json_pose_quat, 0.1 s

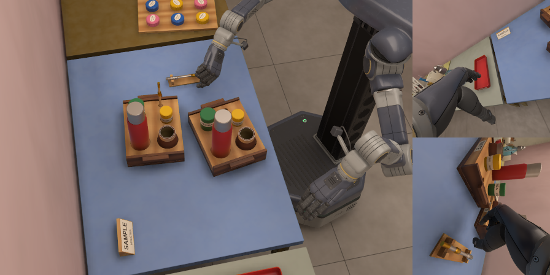R 492 -211 67, 63 -25 -73, 37 93 0, 22, tips 15 21 125, 15 73 126, 7 43 74, -10 41 66, -21 39 60. L 486 462 261, 0 0 -100, -100 0 0, 96, tips 15 12 123, 21 -106 124, 4 -106 125, -13 -107 122, -28 -104 102. Base. Camera 1120 920 1657, -28 -47 -84, -87 49 1
{"right": {"position": [0.492, -0.211, 0.067], "rotation": [0.361, 0.178, 0.913, -0.069], "gripper": 0.022, "thumb": [0.015, 0.021, 0.125], "index": [0.015, 0.073, 0.126], "middle": [0.007, 0.043, 0.074], "ring": [-0.010, 0.041, 0.066], "little": [-0.021, 0.039, 0.060]}, "left": {"position": [0.486, 0.462, 0.261], "rotation": [0.002, 0.708, -0.707, 0.000], "gripper": 0.096, "thumb": [0.015, 0.012, 0.123], "index": [0.021, -0.106, 0.124], "middle": [0.004, -0.106, 0.125], "ring": [-0.013, -0.107, 0.122], "little": [-0.028, -0.104, 0.102]}, "base": [0.000, 0.000, 0.000]}

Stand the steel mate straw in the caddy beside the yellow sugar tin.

{"right": {"position": [0.483, -0.246, 0.066], "rotation": [0.399, 0.151, 0.902, -0.065], "gripper": 0.019, "thumb": [0.015, 0.024, 0.125], "index": [0.015, 0.069, 0.126], "middle": [0.007, 0.044, 0.073], "ring": [-0.010, 0.041, 0.065], "little": [-0.021, 0.039, 0.059]}, "left": {"position": [0.485, 0.461, 0.262]}}
